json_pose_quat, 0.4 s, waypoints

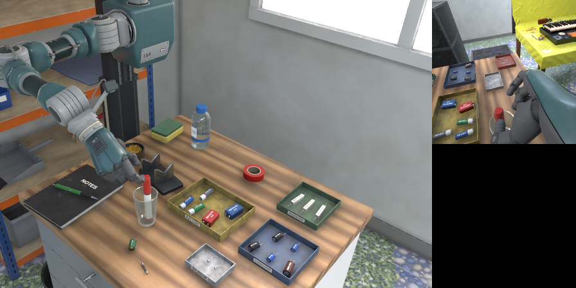R 599 -476 155, 35 55 -76, 86 -51 2, 27, tips 16 17 107, 16 77 108, 6 43 71, -10 40 62, -22 40 56. Camera 1217 -978 753, -53 65 -55, 76 65 5
{"arm": {"position": [0.599, -0.476, 0.155], "rotation": [0.163, -0.812, -0.468, -0.307], "gripper": 0.027, "thumb": [0.016, 0.017, 0.107], "index": [0.016, 0.077, 0.108], "middle": [0.006, 0.043, 0.071], "ring": [-0.010, 0.040, 0.062], "little": [-0.022, 0.040, 0.056]}}

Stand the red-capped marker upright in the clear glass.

{"arm": {"position": [0.588, -0.493, 0.225], "gripper": 0.030, "thumb": [0.015, 0.015, 0.107], "index": [0.016, 0.078, 0.107], "middle": [0.006, 0.044, 0.074], "ring": [-0.010, 0.040, 0.065], "little": [-0.022, 0.040, 0.058]}}
